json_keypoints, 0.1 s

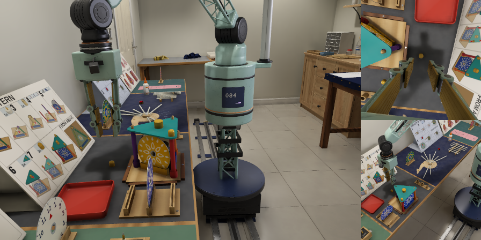R 770 -524 133, 1 -1 -100, 0 -100 1, 40. Camera 1536 -278 429, -94 -1 -34, 0 100 -4
{"arm": {"points": [769.0, -522.5, 253.0, 770.3, -493.5, 132.7, 770.4, -553.7, 133.3]}}

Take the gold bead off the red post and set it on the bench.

{"arm": {"points": [774.5, -514.0, 304.0, 774.5, -484.1, 183.9, 774.6, -544.3, 184.0]}}
